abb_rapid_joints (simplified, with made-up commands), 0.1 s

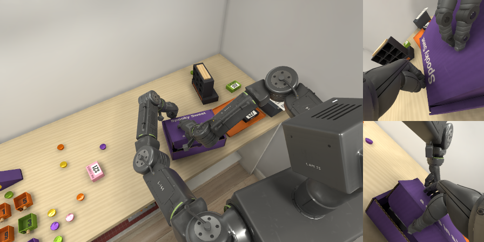R joints 103 2 -119 104 44 -69 113, 504 88 102, 20 2 -98, 97 14 20, 81, tips 12 -9 104, 18 87 105, 3 86 105, -10 84 102, -23 83 88. L joints 67 15 -54 42 86 -74 -64, 645 96 59, 0 0 -100, -18 98 0, 0, tips 12 -45 101, 18 -41 105, 4 -42 105, -10 -42 102, -23 -44 92. Torso joints 738. Base. Camera 25 287 865, 57 -22 -79, -38 -92 -2
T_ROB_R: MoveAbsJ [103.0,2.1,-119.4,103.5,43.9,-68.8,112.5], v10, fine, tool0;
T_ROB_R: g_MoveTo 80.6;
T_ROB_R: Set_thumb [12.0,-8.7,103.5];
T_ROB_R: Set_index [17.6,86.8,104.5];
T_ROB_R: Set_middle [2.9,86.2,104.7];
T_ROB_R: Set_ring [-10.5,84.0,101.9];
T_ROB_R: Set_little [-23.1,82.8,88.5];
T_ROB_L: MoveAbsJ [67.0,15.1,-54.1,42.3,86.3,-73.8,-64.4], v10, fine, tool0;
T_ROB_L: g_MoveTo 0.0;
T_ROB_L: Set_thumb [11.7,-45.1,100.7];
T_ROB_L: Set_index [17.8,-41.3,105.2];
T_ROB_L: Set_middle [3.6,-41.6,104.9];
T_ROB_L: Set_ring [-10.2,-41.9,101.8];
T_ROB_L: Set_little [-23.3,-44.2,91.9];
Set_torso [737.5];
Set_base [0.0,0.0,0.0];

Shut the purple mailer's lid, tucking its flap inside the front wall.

T_ROB_R: MoveAbsJ [102.2,2.3,-119.1,101.9,46.8,-66.9,110.1], v80, fine, tool0;
T_ROB_R: g_MoveTo 67.6;
T_ROB_R: Set_thumb [12.0,12.3,106.5];
T_ROB_R: Set_index [18.3,83.5,106.0];
T_ROB_R: Set_middle [3.1,83.3,105.3];
T_ROB_R: Set_ring [-10.4,83.2,101.8];
T_ROB_R: Set_little [-23.8,83.5,88.1];
T_ROB_L: MoveAbsJ [66.8,15.4,-54.1,42.9,86.4,-74.1,-64.3], v30, fine, tool0;
T_ROB_L: Set_thumb [18.9,-74.6,77.1];
T_ROB_L: Set_index [15.1,-17.5,91.2];
T_ROB_L: Set_middle [4.3,-29.6,97.9];
T_ROB_L: Set_little [-23.3,-44.1,91.9];
Set_base [0.0,0.1,0.0];
